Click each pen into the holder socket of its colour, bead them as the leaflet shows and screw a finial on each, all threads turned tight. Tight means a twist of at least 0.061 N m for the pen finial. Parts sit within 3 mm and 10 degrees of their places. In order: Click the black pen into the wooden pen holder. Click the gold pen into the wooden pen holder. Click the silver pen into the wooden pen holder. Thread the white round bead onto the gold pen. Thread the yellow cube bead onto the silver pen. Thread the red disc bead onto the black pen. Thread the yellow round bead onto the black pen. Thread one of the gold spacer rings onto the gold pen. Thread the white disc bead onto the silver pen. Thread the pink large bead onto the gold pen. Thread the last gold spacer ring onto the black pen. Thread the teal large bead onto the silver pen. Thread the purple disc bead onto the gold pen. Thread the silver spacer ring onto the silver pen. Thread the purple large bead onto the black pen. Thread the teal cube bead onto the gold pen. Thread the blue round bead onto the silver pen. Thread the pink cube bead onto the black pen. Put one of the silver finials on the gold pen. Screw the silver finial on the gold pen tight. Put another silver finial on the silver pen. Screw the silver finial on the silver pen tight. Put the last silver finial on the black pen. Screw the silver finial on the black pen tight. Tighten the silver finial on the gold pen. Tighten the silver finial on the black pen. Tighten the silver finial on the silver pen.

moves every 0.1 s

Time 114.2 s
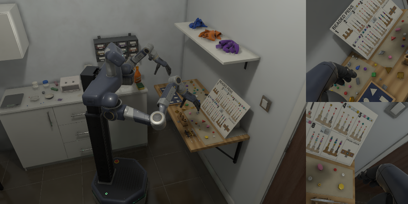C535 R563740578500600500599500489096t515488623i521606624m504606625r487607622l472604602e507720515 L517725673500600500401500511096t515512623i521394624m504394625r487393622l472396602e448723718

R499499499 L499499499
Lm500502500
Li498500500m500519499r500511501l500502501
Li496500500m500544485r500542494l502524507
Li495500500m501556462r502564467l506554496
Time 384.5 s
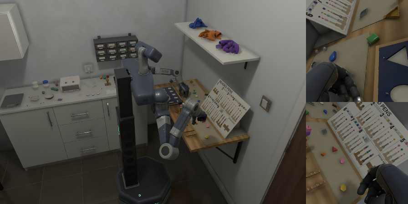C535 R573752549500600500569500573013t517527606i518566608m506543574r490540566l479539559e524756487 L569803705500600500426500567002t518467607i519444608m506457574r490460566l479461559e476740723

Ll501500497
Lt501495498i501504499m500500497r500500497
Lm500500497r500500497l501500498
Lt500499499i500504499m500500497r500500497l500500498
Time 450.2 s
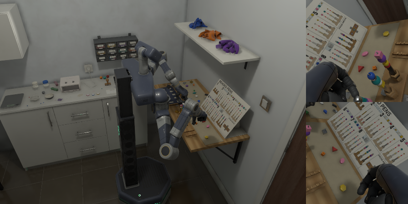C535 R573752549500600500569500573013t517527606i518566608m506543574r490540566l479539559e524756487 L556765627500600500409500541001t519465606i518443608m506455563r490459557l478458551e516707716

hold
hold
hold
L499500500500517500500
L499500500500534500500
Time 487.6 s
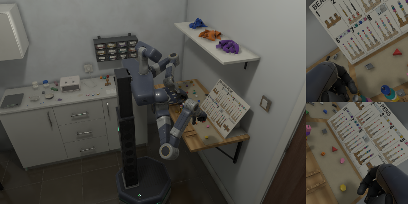C535 R573752549500600500569500573013t517527606i518566608m506543574r490540566l479539559e524756487 L555765627500600500410500457009t518471606i518436608m506456574r490460566l479461560e541702692

Lt500499500i501505500
Lt500497500i501506499
Lt500496500i501506499
Lt500496500i500503500
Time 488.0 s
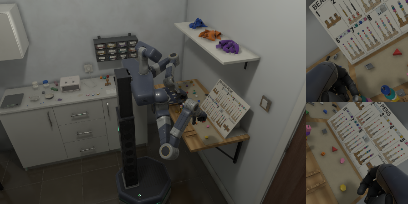C535 R573752549500600500569500573013t517527606i518566608m506543574r490540566l479539559e524756487 L555765628500600500410500457004t518468606i519442608m506456574r490460566l479461560e541702692

Lt500496500i500499500
Lt500498499i500503498
Lt501492495i502510494m500500498r500500497l500500498
Lt502486491i503516490m500500497l501500497
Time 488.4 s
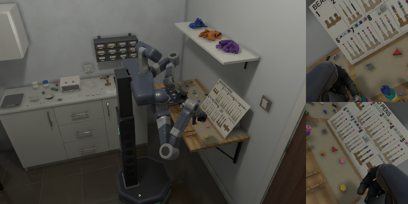C535 R573752549500600500569500573013t517527606i518566608m506543574r490540566l479539559e524756487 L555765628500600500410500457001t518465606i519443608m506456573r490460565l478461559e541702692

Lt502485491i504517489m500500497r500500497
Lt501484491i503518489m500500497r500500497l501499497
Lm500500497r500500497
Lt502484491m500500497r500500497l500500498
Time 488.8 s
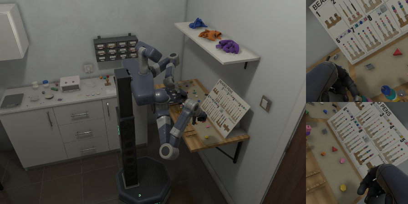C535 R573752549500600500569500573013t517527606i518566608m506543574r490540566l479539559e524756487 L555765628500600500410500457001t518465606i519443608m506456569r490460561l479460555e541702692

Lm500500497r500500497l500500498
hold
Lm500500497r500499497l500499498
hold
L499500500m500500497l500499498
